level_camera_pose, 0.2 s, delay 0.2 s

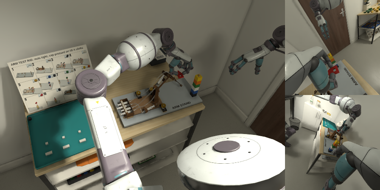R 605 793 904, -1 100 0, -100 -1 -1, 119, tips 21 -14 152, 30 130 154, 6 130 155. L 235 798 872, 1 99 -15, -97 -3 -25, 12, tips 24 -34 134, 26 -78 136, 9 -55 79. Base. Camera 1015, 3 75 67, 100 -4 0
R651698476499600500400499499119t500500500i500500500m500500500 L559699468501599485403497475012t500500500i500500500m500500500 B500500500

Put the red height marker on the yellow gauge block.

L578698475502599484406496465000t501491497i501508496m500500501
